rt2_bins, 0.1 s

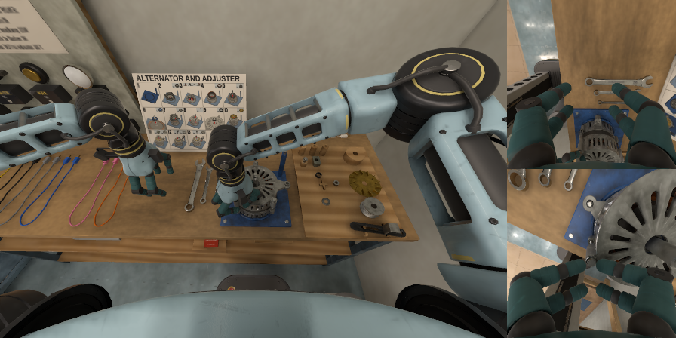R 331 44 111, -7 -4 -100, 49 -87 0, 11, tips 19 -14 109, 19 13 109, -19 13 109, -19 -13 109. L 379 260 164, 1 0 -100, 100 0 1, 55, tips 19 35 132, 19 -36 131, -19 -35 131, -19 35 131. Base. Head 0 54. Camera 126 2 577, 58 0 -81, 0 -100 0

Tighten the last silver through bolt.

0 128 128 128 128 128 128 231 128 128 128 128 128 128 128 128 128 128 128 128 128 128 128 128 128 128 130 128 128 128 128 128 128 128 128 128 128 128 128 128 128 128 128 128
